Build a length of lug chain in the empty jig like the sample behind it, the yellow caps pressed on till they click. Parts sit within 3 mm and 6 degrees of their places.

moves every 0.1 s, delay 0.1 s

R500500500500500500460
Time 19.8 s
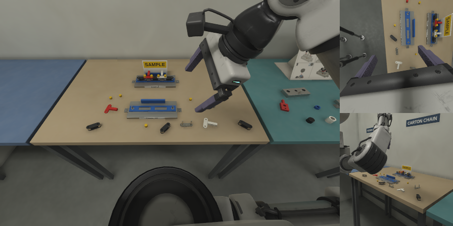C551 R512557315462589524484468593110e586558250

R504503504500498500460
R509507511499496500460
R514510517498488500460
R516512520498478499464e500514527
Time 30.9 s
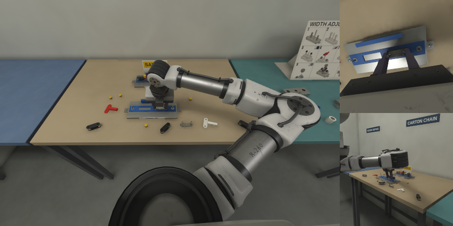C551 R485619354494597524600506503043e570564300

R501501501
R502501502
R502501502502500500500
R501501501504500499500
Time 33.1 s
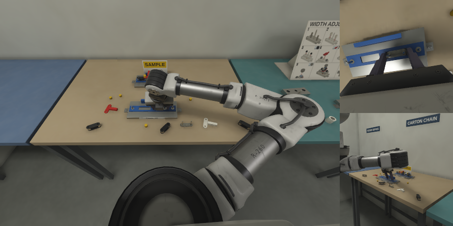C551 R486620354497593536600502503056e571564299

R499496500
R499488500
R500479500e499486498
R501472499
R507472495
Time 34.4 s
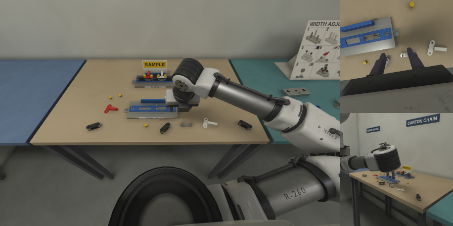C551 R510607336497595531600501506056e585564264

R512517492498500500500
R504513497
hold
hold
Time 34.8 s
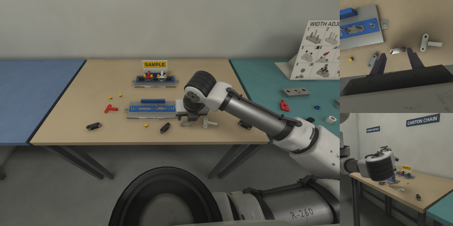C551 R515613333497596529600501506056e587568259

R499500500
hold
R500504500500501500500
R501511501500503500500
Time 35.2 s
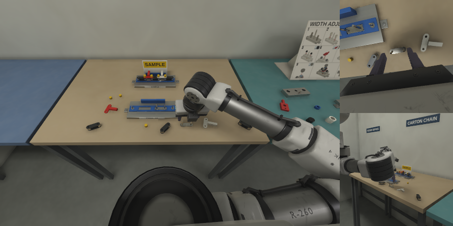C551 R515613333497596529600501506056e587568260

R501516502500504500500
R501518501
R501516500
R500513500e501503498
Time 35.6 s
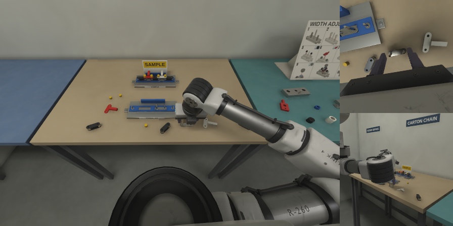C551 R515620333498596529600501502056e587571260

R500509500
hold
R500501500
hold
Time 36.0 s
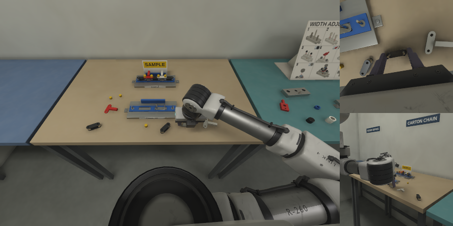C551 R515623333498596529600501502056e587571260

hold
R500500500500500500460
R500500500500500500460
R500500500500500500460
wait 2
R500500500500500500460
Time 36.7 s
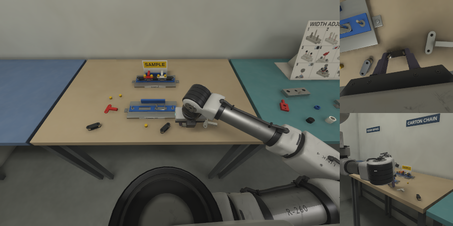C551 R515623333498596529600501502044e587572260

R500500500500500500490
R500500500500500500490
R500495500500500500490
R500486500
R496476501
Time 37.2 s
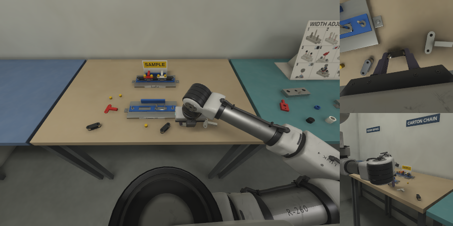C551 R515620333498596529600501502043e587570260

R491468504
R481469509498500500500
R468475514497500501500e487478545
R458484519497500501500e481477554
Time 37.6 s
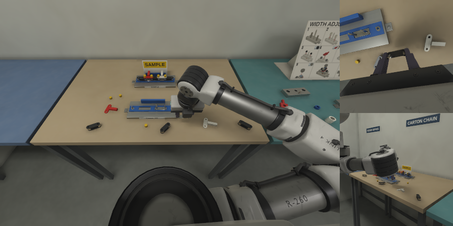C551 R507608337498596526600502502043e583562272

R455492520497500501500e477482555
R454498520497500502500e473487553
R453500520497500502500
R453500521498501501500
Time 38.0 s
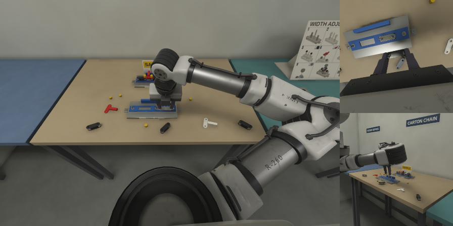C551 R487606345496598521600504502043e572556295

R454502521498501501500
R458504519498500502500e467498537
R464507516498500502500e470499530
R474513511499500501500
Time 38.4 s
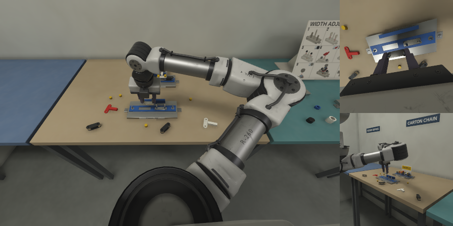C551 R469608353495598517600505501043e558554312

R487521505
R497523501
R500518500
R501511500
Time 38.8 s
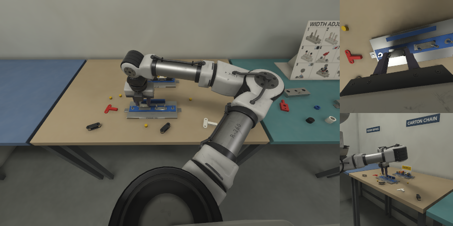C551 R466616354494598517600506501043e555559316

hold
hold
hold
R500501500
R500503500499499499500
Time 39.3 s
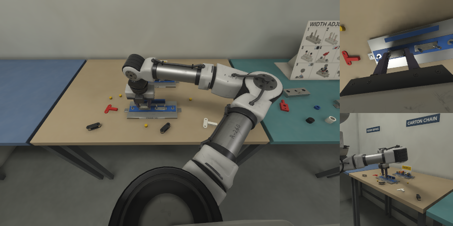C551 R466618354494598517600506501043e555560316

R500505500
hold
R501502501
R502501502
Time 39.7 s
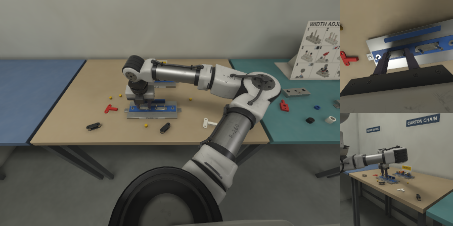C551 R466619354495599516600505502043e555561316

R502500502501500500500
R502499501503500499500e501495498
R501500501506500498500e500492498
R500500501507500498500
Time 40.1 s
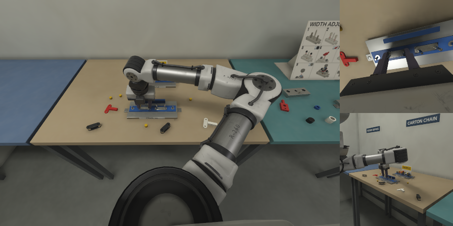C551 R466619354496598518600504502043e555559316

R500501500506500498500
R500501500505500498500
R500501500504500498500
R500500500503500499500
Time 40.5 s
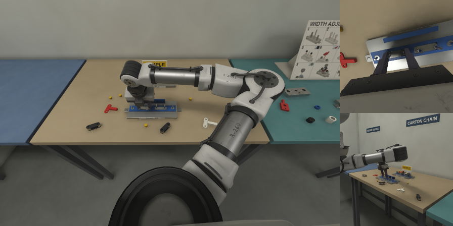C551 R466619354498596527600501502043e555557316

hold
hold
R500500500500500500525
hold
hold
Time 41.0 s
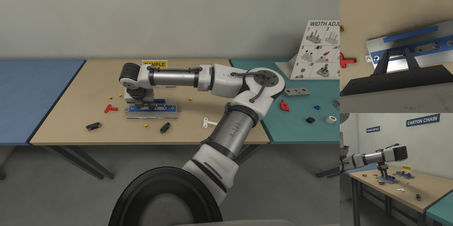C551 R466619354499596528600501502043e555557316

hold
hold
hold
hold
R500493500
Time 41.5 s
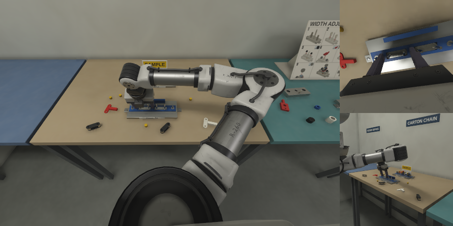C551 R466619354499596529600501502068e555557316

R499482500
R496473499500499500500
R492469497e494483500
R479474491500496500500e485483507
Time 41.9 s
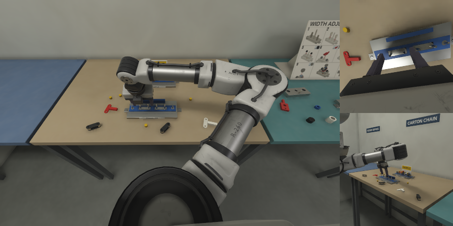C551 R465609354499596529600501503068e554552315

R463483484501493500500e475486515
R452492480501490500500e467491521
R449496479502489500500e462494522
R448498478502490501500e459494521
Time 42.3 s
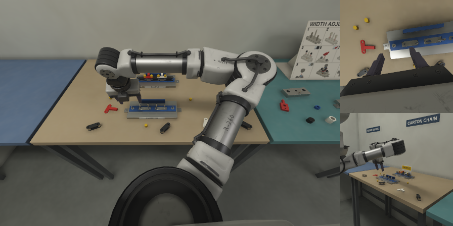C551 R449605347496595530599500514068e540548323

R448500478501490501500e457496520
R449501478501489501500e455496517
R449503478502489501500
R452509480502490501500
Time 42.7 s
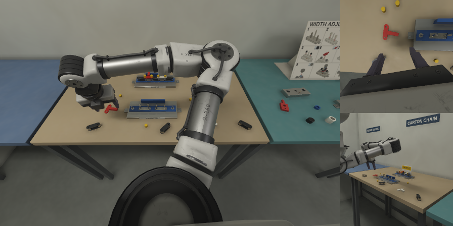C551 R427605337490595531596501529068e521546331

R458517482501491501500
R471521488501494500500
R486520494501497500500e485506504
R496514498
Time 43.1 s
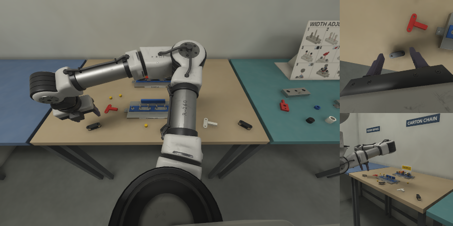C551 R412612330487594531592500540068e507549334

hold
hold
hold
R504507498500499500500
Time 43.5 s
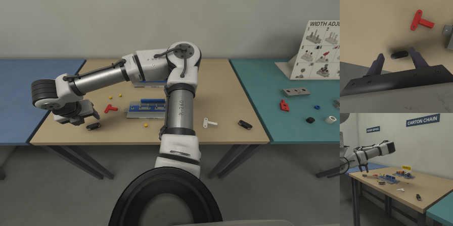C551 R412614330486594531592500540068e507550335

R507514495
R505518496499499500500
R502517499499499500500
R501516500500499500500
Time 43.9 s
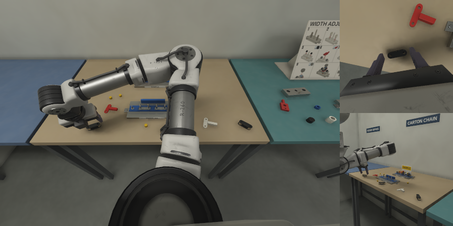C551 R413620329486594530591501541068e509554335

R500512500
R500506499
hold
R500500500
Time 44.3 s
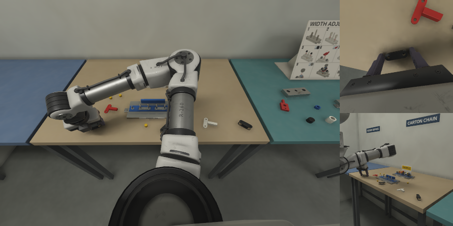C551 R414624329485594530591501542068e509555336

hold
R500500500500500500460
R500500500500500500460
R500500500500500500460
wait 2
R500500500500500500460
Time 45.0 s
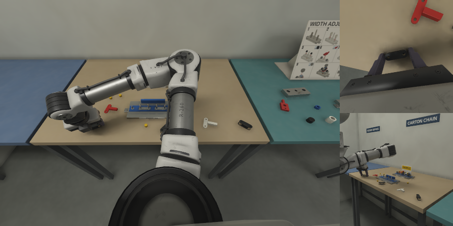C551 R414624329485594531591501542056e509555336

R500498500500500500490
R500491500500500500490e500492498
R500481501500500500490
R505471503500503500500
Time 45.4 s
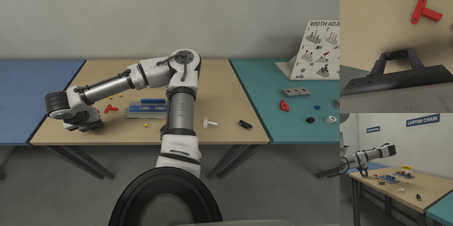C551 R414622329485594531591501542056e509553335

R512466506500506500500
R524471513500508500500
R534479520500510500500e533488489
R541488524500512500500e538492487
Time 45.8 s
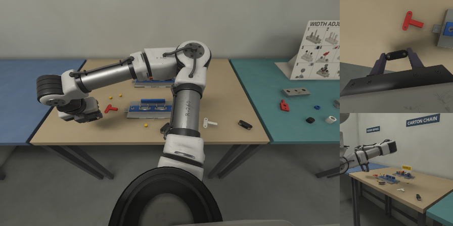C551 R421609333488594532594501533056e519547332

R543495525500512500500e539498487
R544499525500512500500e538501486
R544500525500512499500e536501485
R543501524500511499500e533502484
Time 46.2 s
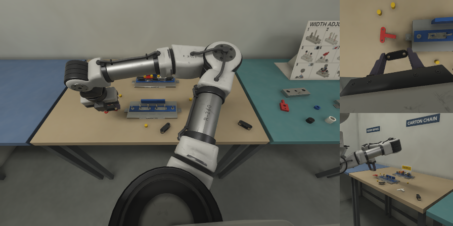C551 R439607344494594533599501516056e535547325

R540501523500510500500e530503484
R533503519500508500500
R524506513
R512509507500502499500
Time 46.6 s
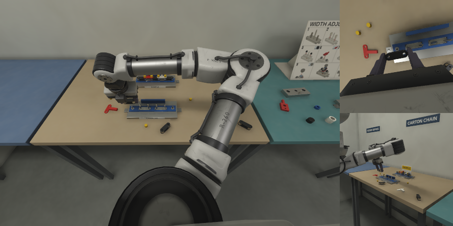C551 R455608353498594534600501503056e546549320

R504510502
R500507500
hold
hold
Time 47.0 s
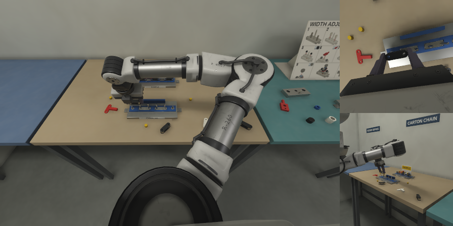C551 R457612354499594534600500501056e547551320

hold
R500501500
R500503500500499500500
R500504500
R500505501
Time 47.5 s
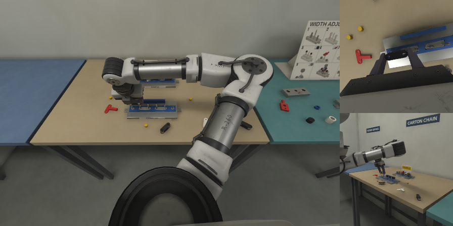C551 R457613354499594534600500502056e547551320

R500505500
R500505500
R500505500
R500505500
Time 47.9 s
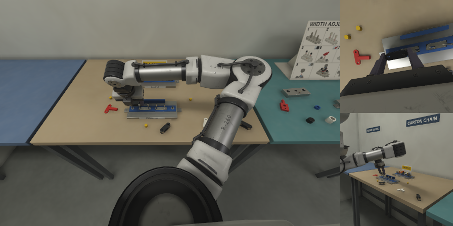C551 R457615354499594534600500502056e547553321

R500505500
R500505500
R500504500
R500504500
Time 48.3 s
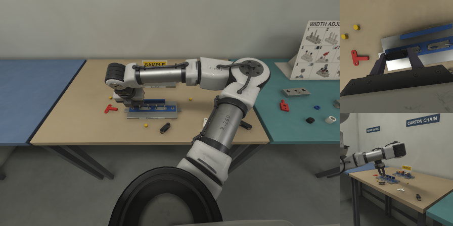C551 R457617354499594534600500502056e547554321

R500505500e500499500
R500505500
R500505500
R500505500
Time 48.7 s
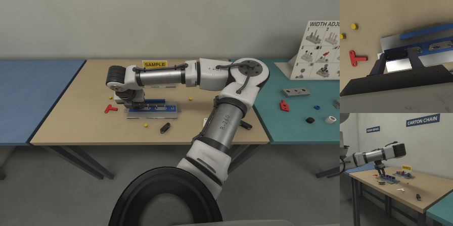C551 R457619354499594534600500502056e547554321

R500504500
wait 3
R500500500500500500512
hold
hold
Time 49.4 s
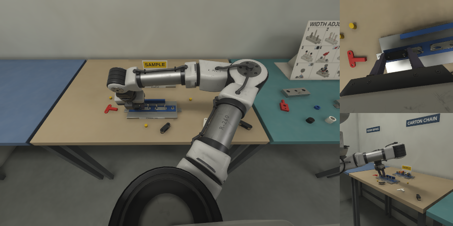C551 R457620354499594534600500502056e546555321

hold
hold
hold
R500495500
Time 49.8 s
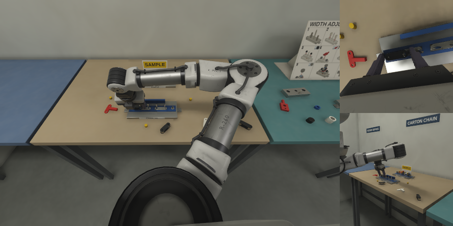C551 R457620354499594534600500502068e546555321

R500485500
R501476499500499500500
R503470497500498500500
R511471491499492500500
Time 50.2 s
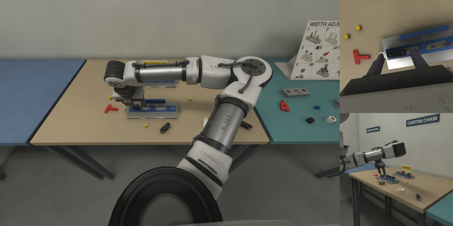C551 R457611354498594534600500504068e548551319

R524479481498483500500e534497472
R535488473498477500500e546507461
R539494469497474500500e549517455
R541499468497472500500e547525450
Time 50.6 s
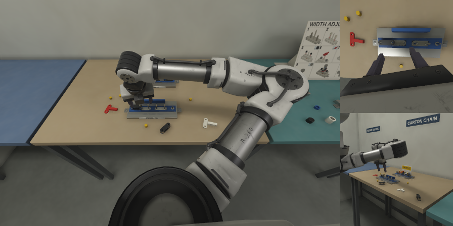C551 R470605344489595529594501534068e565553304

R542503467497471499500e544529446
R540509468498473499500e535531447
R535517472498475499500
R525521480498481499500
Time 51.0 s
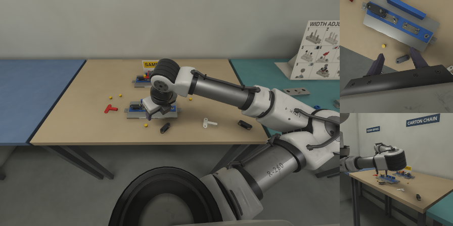C551 R487608331480596521573501568068e581567282

R513521490498490499500
R505516497499496499500
hold
hold
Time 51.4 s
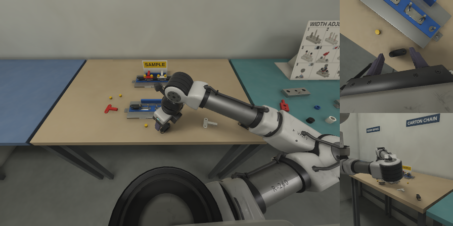C551 R491615328479596518566501575068e583573277

R500500500
hold
R501504500
R502511499
R502516498500499500500
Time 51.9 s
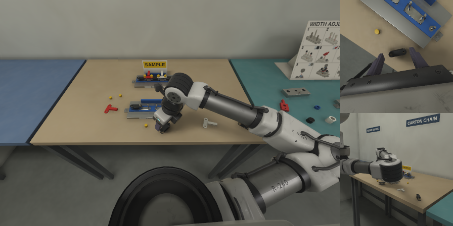C551 R491616328479596518566501575068e583574276

R501518499
R501516500e502506496
R501513500e501503497
R500508499
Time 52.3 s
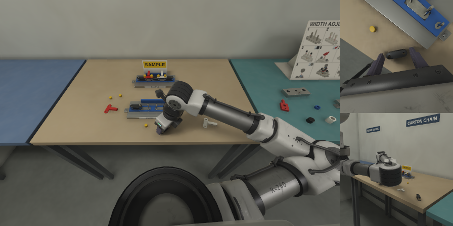C551 R492622328478596517565501576068e584577275

hold
R500501500
hold
hold
R500500500500500500460
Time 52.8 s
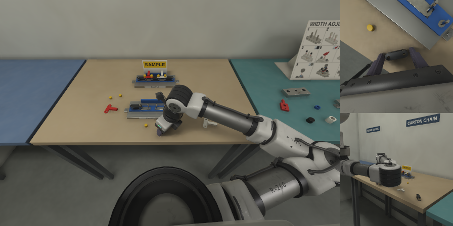C551 R491624327479596517565501576068e583578275

R500500500500500500460
R500500500500500500460
hold
R500500500500500500460
R500500500500500500490
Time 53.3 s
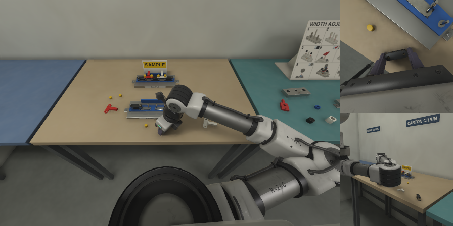C551 R491624327479596517565501576056e583578275

R500495500500500500490
R500487500500500500490
R500478502500505500500
R500469506500513500500
